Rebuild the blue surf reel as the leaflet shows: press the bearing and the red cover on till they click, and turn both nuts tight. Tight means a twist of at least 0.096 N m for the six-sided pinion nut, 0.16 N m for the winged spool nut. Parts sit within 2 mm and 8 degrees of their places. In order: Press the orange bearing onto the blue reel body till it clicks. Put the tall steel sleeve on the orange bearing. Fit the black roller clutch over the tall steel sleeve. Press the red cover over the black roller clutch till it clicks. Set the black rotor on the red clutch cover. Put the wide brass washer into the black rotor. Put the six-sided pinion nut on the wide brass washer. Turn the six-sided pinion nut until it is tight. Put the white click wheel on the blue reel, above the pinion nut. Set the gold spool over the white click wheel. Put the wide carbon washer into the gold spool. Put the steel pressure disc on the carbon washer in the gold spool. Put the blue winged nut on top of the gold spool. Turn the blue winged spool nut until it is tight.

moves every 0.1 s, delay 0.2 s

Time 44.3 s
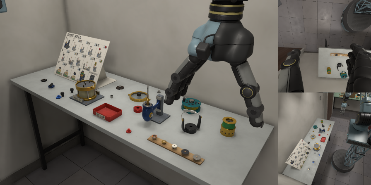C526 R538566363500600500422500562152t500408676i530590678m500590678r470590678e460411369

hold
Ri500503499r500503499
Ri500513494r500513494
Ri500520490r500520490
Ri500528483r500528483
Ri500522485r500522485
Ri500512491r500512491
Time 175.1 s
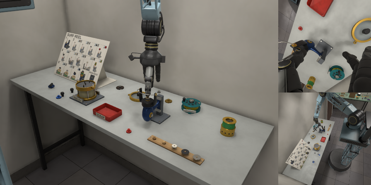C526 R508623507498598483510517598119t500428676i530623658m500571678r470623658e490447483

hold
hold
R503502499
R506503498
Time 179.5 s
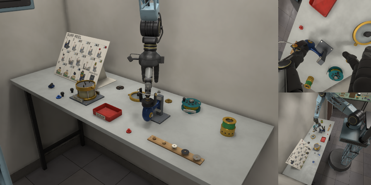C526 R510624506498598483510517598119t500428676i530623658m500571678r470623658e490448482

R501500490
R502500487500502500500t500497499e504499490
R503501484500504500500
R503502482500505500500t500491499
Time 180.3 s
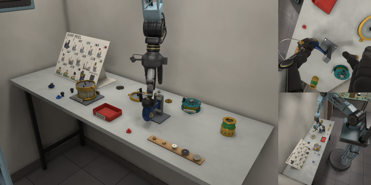C526 R513622500497598482519518596102t500445677i530623658m500571678r470623658e492447477

Rt500466496
Rt500462494
R494502497t500473493
Rt500499500
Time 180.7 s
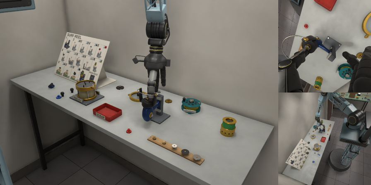C526 R513624495496598482521518596128t500419675i530623658m500571678r470623658e493447475

R499500502t500512503
R500500501t500516504
Rt500511502
Rt500508502
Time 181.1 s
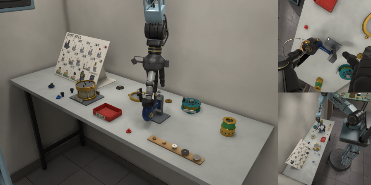C526 R513623496496598483521517596125t500423675i530623658m500571678r470623658e493447475

Rt500506501
Rt500506501
hold
hold
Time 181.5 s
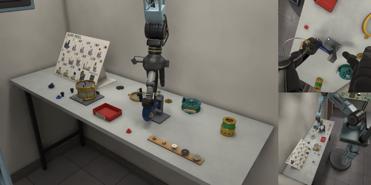C526 R513624495496599483521517596120t500427676i530623658m500571678r470623658e493447474

R500499500502513499500
R500498499504526498500
R500498500504531498500
R499499506502526498500
R497500513500510499500t500504501
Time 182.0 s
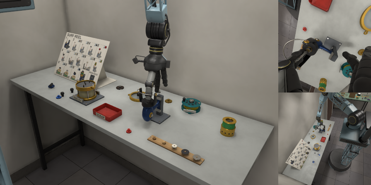C526 R513623494494599490546512588120t500427676i530623658m500571678r470623658e494446471

R494500518498494500500
R494498519498485501500
R495497518498483501500
R497498515498483501500t500499500e497502509
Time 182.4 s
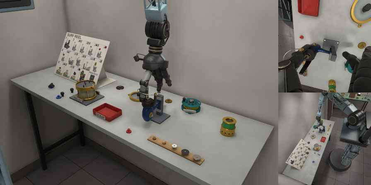C526 R511623500494599489548513587118t500429676i530623658m500571678r470623658e492446476

R498500515498483501500t500498500e498504508
R500501512498484501500t500497500
R500501509499484500500
R495501504499487500500
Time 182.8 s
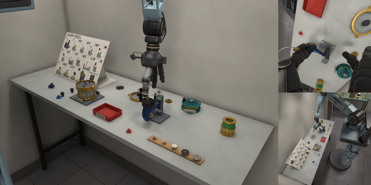C526 R510622506495599485526516595118t500429676i530623658m500571678r470623658e491447479

R490502501499490500500
R492501500
hold
hold
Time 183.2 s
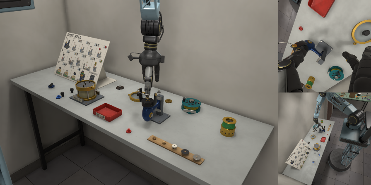C526 R508623507498598483510517598120t500428677i530623658m500571678r470623658e489447483

hold
hold
hold
hold
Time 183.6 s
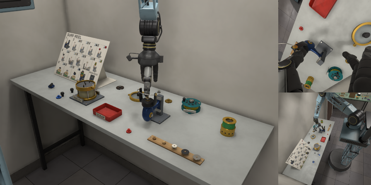C526 R508623507498598483510517598120t500428677i530623658m500571678r470623658e489447483

R500501499
hold
R500500499
hold
hold
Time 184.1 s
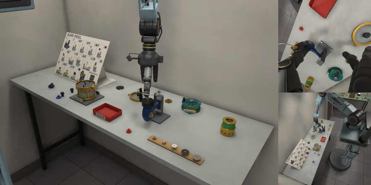C526 R508623507498598483510517598120t500428677i530623658m500571678r470623658e489447483

hold
R503502499
R507503497
R507502495
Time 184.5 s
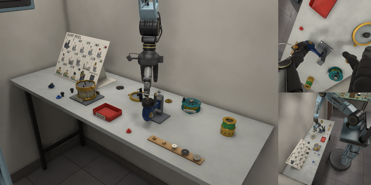C526 R509623507498598483510517598120t500428677i530623658m500571678r470623658e490447483

R505500495
R502500493
R501500490t500499499
R502500486500501500500
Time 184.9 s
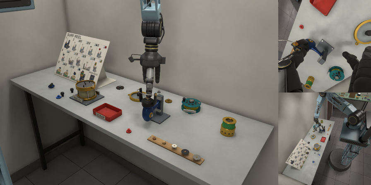C526 R510624505498598483510517598118t500429677i530623658m500571678r470623658e491448481

R503501484500503500500t500495499
R503502482500505500500t500491499
R503503481500506500500t500487499
R503503480501506500500t500482498
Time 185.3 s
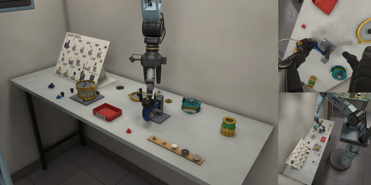C526 R511623502497598482513518597108t500440677i530623658m500571678r470623658e491447479

R503504481501506500500t500476497
R502505482501504500500t500471496
Rt500466495
Rt500462494
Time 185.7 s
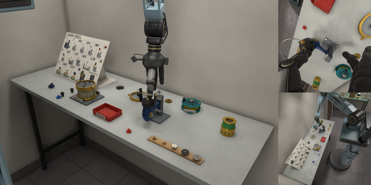C526 R513622500496598482522519596101t500446677i530623658m500571678r470623658e492447477

Rt500459493
Rt500455491
R500505483501502500500t500453490
R502505481501506500500t500452489
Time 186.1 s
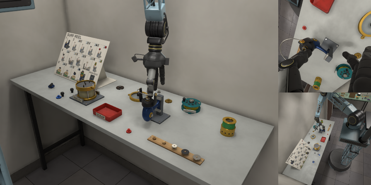C526 R513622500496598482522518596102t500445677i530623658m500571678r470623658e492447476

R503505480500510500500t500451487
R503505479500511500500t500450486
R502505478500512500500
R501505477500513500500t500451487
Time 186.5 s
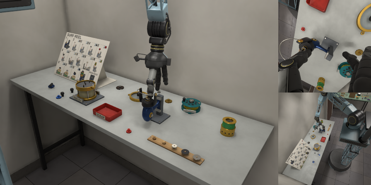C526 R516622499493598484536518591104t500443677i530623658m500571678r470623658e493448474

R501504476500514500500
R500505476499514500500
R497505477499510500500
R494505479499505500500
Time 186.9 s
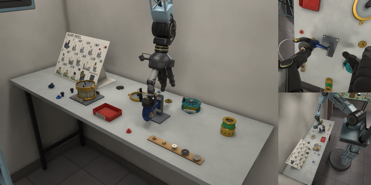C526 R519622497490599486555517582104t500443676i530623658m500571678r470624658e495449470

hold
hold
hold
R495505489e502503496
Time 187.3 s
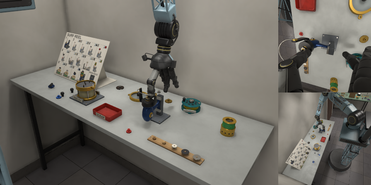C526 R519622497490599486557517580104t500443676i530623658m500571678r470624658e495449470

R499505496e502506498
R501504501e502508501
R502503502t500457488e500505504
R502500502t500462488
R502496502t500467489
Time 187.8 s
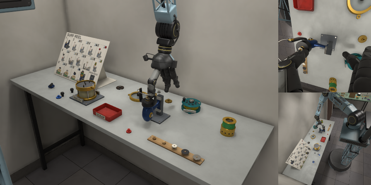C526 R521623499490599486557517580117t500431676i530623658m500571678r470624658e496452470

R501492499t500472490
R500490498t500487495r500502498
R499490497499499501500t500490497
Rt500492498
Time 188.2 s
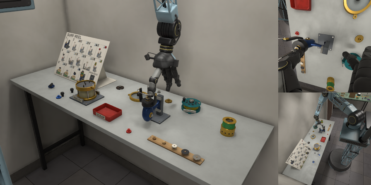C526 R523623501491599487557516581131t500416673i530623658m500571678r470624658e495451470

Rt500495499
R498501499t500498500
R498501498t500500501
Rt500502501
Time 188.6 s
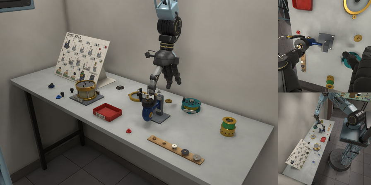C526 R523620501490599486556517581132t500415673i530623658m500571678r470623658e495450470

Rt500504502
Rt500505502
R499500501t500507502
Rt500507501
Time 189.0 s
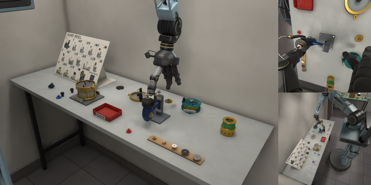C526 R523620500490598486556518581129t500418674i530623658m500571678r470623658e495450470

Rt500506501
R500499500
R500496500
R500492500t500502500
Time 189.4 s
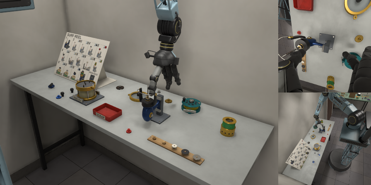C526 R523620501490598486556518581122t500426676i530623658m500571678r470623658e495450470

R500487500
R500483500
R500478500
R500475500
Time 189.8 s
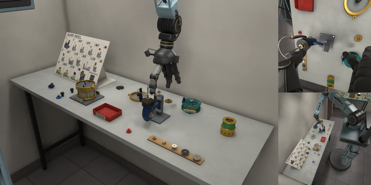C526 R523616501490599486556517581120t500427676i530623658m500571678r470623658e494446469

R500472500
R500472498t500501500m500498500r500502498
R501475496t500505500m500495500
R501479493500501500500t500508500m500492500
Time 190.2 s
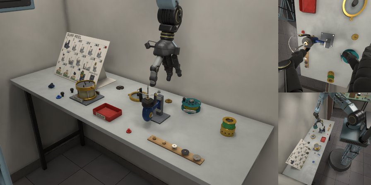C526 R523605501490599486556517581119t500428676i530623658m500570678r470623659e492437467

R501485488501501499500t500511500m500490500r500502498
R503490483t500509500m500489500e500488482
R503495477502500499500t500507500m500489500e502492479
R504500472t500505500m500488500e503495478
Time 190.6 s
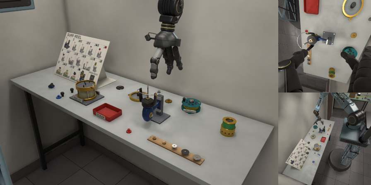C526 R523598497491599487557516581102t500436676i530623658m500561678r470622659e490430462

R504505468502500499500t500506500m500488497
R505510467t500507500m500488492
R505516466502500499500t500508500m500489487
R504521467502500499500t500509499m500490485
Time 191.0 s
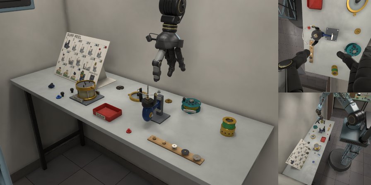C526 R525599486493599489557513581081t500442676i530623658m500547677r470622660e492429454

R504525469t500510494m500491489
R504527471501501499500t500511489m500490495
R504528471502501498500t500511485m500490499
R503527471t500510487m500495500
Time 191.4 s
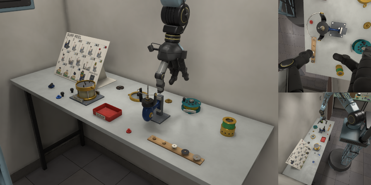C526 R527609471494599491557511581053t500455671i530623658m500532660r470622660e496435447

R503526471502500498500t500509492m500495500
R503527472t500507497
R504528472502500498500t500506500
R504527472t500505501
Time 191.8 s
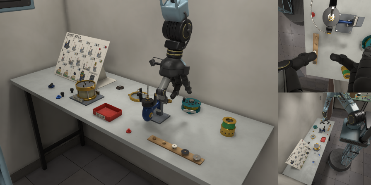C526 R529621460496600494558507581034t500467657i530623658m500524660r470622660e499443440

R504525472502500498500t500505501
R503524474t500503499i500501499m500497499
R503522477502500498500t500500499m500499500
R503519480t500502500
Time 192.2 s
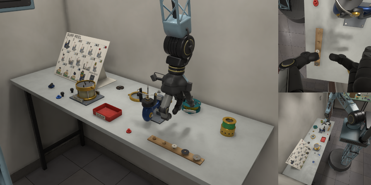C526 R530631448497600497558504581027t500473658i530623658m500523660r470622660e502452432

R502516483502501499500t500501500i500503497m500502500r500504496
R502514485502500499500t500502500i500503497m500501500
R501511488
R501509491501500499500r500504496
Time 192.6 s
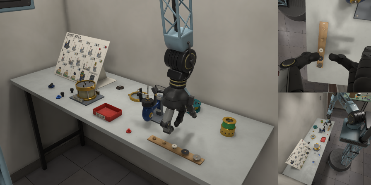C526 R532638442498600499558502581026t500474658i530623659m500523660r470622659e503459425

R501506495
R500504496
R500502497r500503497
R500501497
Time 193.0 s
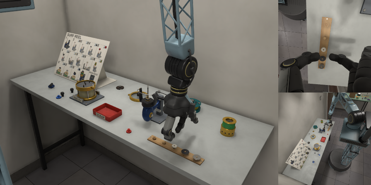C526 R532641439499600500558500581025t500474658i530622659m500523660r470622659e503462422

R500501499
Rr500503497
hold
hold
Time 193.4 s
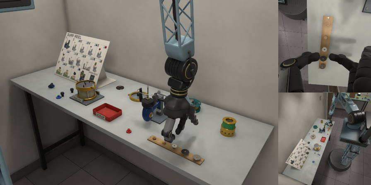C526 R532642438499600500558500581025t500474658i530622659m500523660r470621660e503462422

Rr500503497
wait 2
R500509499r500503497
R501518499500500499500
R500524499r500503497
R501523500r500503497
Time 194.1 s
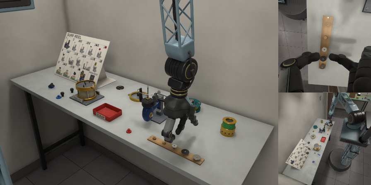C526 R532645437500600500558500581025t500474658i530622659m500523660r470619662e504465422

R500518500r500506494
R500511501
hold
hold
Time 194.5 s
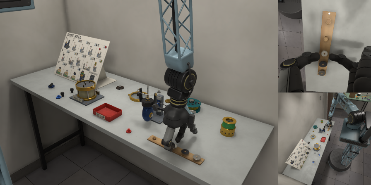C526 R532652437500600500558500581025t500474658i530622659m500523660r470618663e505472423

R499500500
Rt500502500i500502498m500498500
Rt500505500m500495500
hold
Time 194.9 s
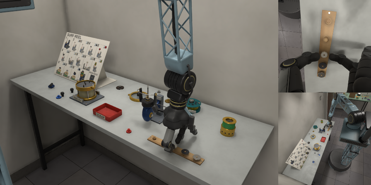C526 R533653437500600500558500581025t500474658i530622659m500523660r470619662e505473424

Rt500504500i500503497m500495500
Rt500503500m500495500
Rt500503500m500495500
Rt500503500m500495500
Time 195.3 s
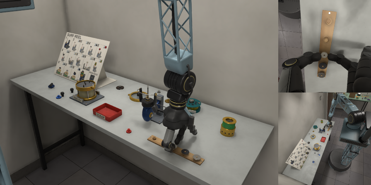C526 R533653437500600500558500581015t500479658i530621660m500518660r470619662e505473424

Rt500499500m500499500
Rt500501499i500503497m500497498r500505496
Rt500502498i500499501m500496497r500501499
Ri500496504r500497503
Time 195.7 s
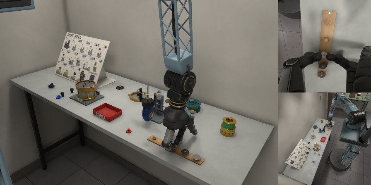C526 R533653437500600500558500581011t500480658i530621661m500515661r470619662e505473424

Rt500503498i500494504m500495497r500494505
Ri500494504m500495498r500495504
Ri500493505r500496503
Ri500492505r500497502
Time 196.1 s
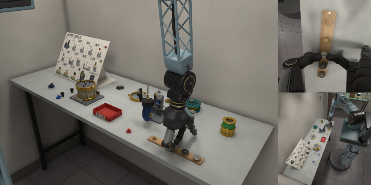C526 R533653438500600500558500581011t500480658i530614666m500514660r470615665e505473424

Ri500492505r500498502
R500498500
R500494500i500495503r500498501
R499489501
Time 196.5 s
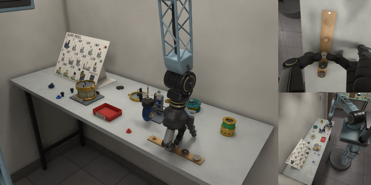C526 R533653437500600500558500581011t500480658i530605671m500515660r470612668e505472424

R499484502
R497478506i500497501r500504497
R493471511e497472506
R490462519
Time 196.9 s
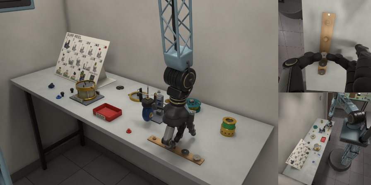C526 R532648438501600500558500581011t500480658i530602673m500515660r470605672e504466425

R485456526
R482452533
R480451535
R480451535
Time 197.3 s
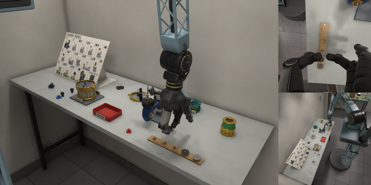C526 R527632446501600500558499581011t500480658i530600674m500515660r470606672e501449434

R480451535
R479454537
R478461540
R478473539
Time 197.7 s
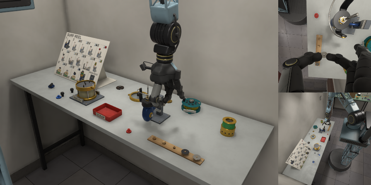C526 R519612461501600500558499581011t500480658i530600674m500515660r470606672e493429446

R480485537
R483494530
R487498523
R491499515
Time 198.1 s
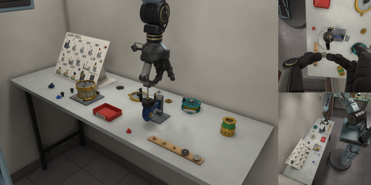C526 R510602478501600500558499581011t500480658i530600674m500515660r470606672e487421459

R494500509
R497500505
hold
hold
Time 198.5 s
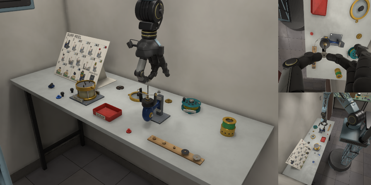C526 R507602482500600500558500581011t500480658i530600674m500515660r470606672e486421463

hold
hold
hold
R501506500
R501512500
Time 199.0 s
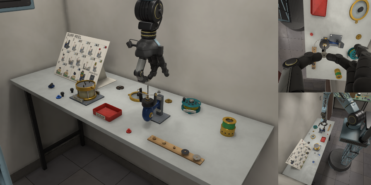C526 R507602482500600500558500581011t500480658i530600674m500515660r470606672e486421463

R500516500
R500514500
R500510500
R500506500
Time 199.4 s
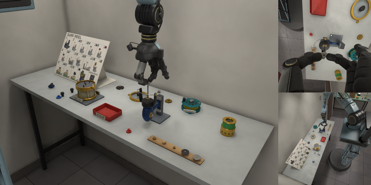C526 R507608482500600500558500581011t500480658i530600674m500515660r470606672e488426465

hold
R500501500
hold
hold
